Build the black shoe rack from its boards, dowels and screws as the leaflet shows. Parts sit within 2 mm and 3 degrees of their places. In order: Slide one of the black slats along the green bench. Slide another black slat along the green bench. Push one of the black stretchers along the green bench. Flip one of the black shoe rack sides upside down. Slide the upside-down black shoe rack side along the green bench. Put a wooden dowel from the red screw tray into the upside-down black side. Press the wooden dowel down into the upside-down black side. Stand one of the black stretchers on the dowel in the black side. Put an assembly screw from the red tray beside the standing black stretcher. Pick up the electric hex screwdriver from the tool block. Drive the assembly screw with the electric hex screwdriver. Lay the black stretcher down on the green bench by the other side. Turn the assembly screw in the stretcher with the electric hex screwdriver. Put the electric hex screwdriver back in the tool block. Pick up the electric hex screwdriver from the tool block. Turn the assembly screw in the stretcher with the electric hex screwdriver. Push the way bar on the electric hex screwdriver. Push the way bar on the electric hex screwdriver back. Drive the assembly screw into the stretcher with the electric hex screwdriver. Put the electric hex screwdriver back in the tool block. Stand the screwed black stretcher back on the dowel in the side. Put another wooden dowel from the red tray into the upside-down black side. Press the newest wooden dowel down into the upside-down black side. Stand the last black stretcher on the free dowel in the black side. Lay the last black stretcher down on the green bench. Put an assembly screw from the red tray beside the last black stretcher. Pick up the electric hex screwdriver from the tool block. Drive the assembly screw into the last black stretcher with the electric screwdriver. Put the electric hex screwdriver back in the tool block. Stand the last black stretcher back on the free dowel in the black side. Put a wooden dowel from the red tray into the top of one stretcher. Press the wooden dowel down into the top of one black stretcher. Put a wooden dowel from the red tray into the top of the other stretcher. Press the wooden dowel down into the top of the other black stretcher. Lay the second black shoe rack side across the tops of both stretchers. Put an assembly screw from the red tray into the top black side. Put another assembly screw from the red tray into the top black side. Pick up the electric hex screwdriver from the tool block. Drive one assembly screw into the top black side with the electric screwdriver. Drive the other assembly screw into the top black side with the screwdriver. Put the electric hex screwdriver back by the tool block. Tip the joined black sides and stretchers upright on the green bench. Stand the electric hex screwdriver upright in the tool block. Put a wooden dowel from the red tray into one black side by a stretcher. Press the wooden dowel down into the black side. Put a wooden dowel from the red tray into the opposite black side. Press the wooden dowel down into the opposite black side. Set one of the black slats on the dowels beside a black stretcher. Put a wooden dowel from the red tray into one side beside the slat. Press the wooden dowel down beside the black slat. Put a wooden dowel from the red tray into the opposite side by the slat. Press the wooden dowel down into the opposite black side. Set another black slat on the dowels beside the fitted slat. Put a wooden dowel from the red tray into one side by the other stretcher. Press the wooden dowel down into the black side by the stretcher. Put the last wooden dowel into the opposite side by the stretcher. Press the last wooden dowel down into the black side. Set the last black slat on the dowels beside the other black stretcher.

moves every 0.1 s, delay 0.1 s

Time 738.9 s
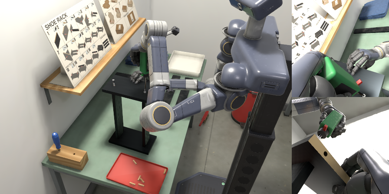C537 R491680507430500428501400499009t514533624i521558625m503558625r486558621l471557610e600714544 L502640487504600503546501411035t517477624i519427625m505428625r488436621l472432609e510637401

hold
Rl501496499 L500507500
Lt493452476i504534488r500499501
Lr500497501
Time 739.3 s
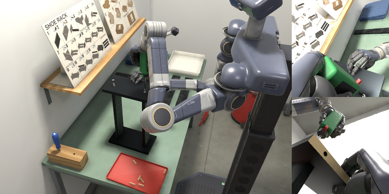C537 R491680507430500428501400499009t514533624i521558625m503558625r486558621l471557609e599714544 L502640487504600504547502412035t520477624i517427625m504429625r488437621l472432609e510638401

L501508500i501532488
L503507501500504499500i496530490m500514495r500499500
Li494529490r500503499
L502507501i497531489
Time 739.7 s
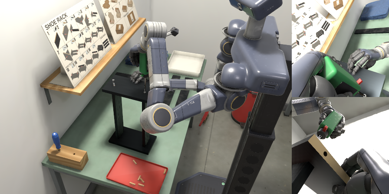C537 R491680507430500428501400499009t514533624i521558625m503558625r486558621l471557609e600714544 L502641487504600505547502412035t520478624i522426626m505429625r488435621l472432609e511638400

L501507500i500533488
L501507500r500499500
hold
L502507501i498532489
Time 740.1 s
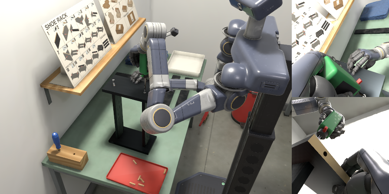C537 R491680507430500428501400499009t514533624i521558625m503558625r486558621l471557609e599714544 L502641487504600505548502412035t520478624i523426626m505429625r487436621l472432609e511639400

Lm501513496r500502500
L502507501
hold
L502507500r500497501
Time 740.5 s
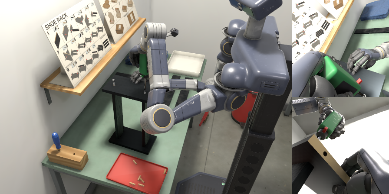C537 R491680507430500428501400499009t514533624i521558625m503558625r486558621l471557610e600714544 L502642487504600505548502412035t521478624i523426626m505429625r487437621l472432609e511639400

hold
hold
L503507501
Lr500501499
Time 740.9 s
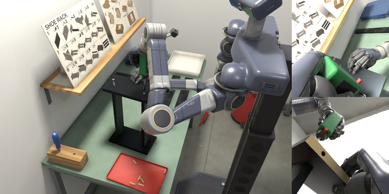C537 R491680507430500428501400499009t514533624i521558625m503558625r486558621l471557610e600714544 L501642487504600505548502412035t521478624i523425626m505430625r487434622l472432609e511639400

L503507501
hold
Lm500512496r500503499
Rr501496499l500495498
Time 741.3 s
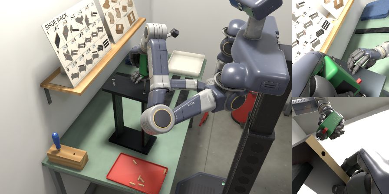C537 R491680507430500428501400499009t514533624i521558625m503558625r486558621l471557610e600714544 L502642487503600505548503412035t521478624i523425626m505430625r487436621l472432609e511639400

hold
Lr500499500
hold
hold
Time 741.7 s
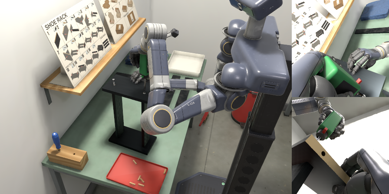C537 R491680507430500428501400499009t514533624i521558625m503558625r486558621l471557609e600714544 L502642487504600505548503412035t521478624i523425626m505430625r487437620l472432609e511640400

L502506501499498499500r501502500
L502505501499492499500
L502504501499489499500
L501503501499488499500m501513496r499500500
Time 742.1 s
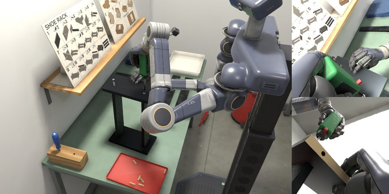C537 R491680507430500428501400499009t514533624i521558625m503558625r486558621l471557609e600714544 L502642487504600505557502418036t518478624i524426626m505429625r488436621l472432609e511638400

L501502501500488500500
L501501500500487500500i496530489m500515495r500502499
L501500500500487500500t498453477i496530490
L501499501500488500500e501487501
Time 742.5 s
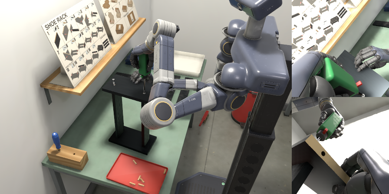C537 R491680507430500428501400499009t514533624i521558625m503558625r486558621l471557609e600714544 L502642487503600505574501432035t510477623i525427626m506426625r487436621l472432609e511633400

L501498501499493501500
Lt506454479i495528490m499518494r501504499
hold
L501498500500502500500t507454479
